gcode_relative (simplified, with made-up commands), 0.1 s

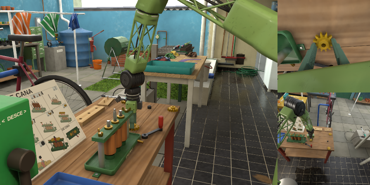R 847 -98 17, -1 0 -100, 50 -87 0, 46. Base. Camera 128 745 524, 60 -74 -29, -78 -63 0

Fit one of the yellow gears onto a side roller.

G91 G1 X-0.1 Y-0.1 Z0.5 A0.1 B-0.5 C0.5 S5.7
